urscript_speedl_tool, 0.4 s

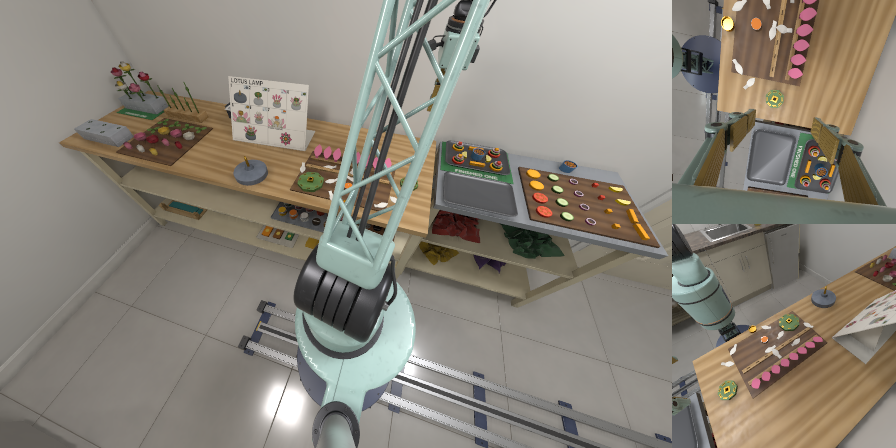R 351 429 794, 1 100 0, 24 -1 97, 110. Base. Camera 745, 0 81 58, 100 0 0

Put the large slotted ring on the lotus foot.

speedl(in_tool([0.250, -0.078, 0.098, 0.01, 0.01, -0.53]), a=5)
rq_move(188)
set_base([0.000, 0.000, 0.000])
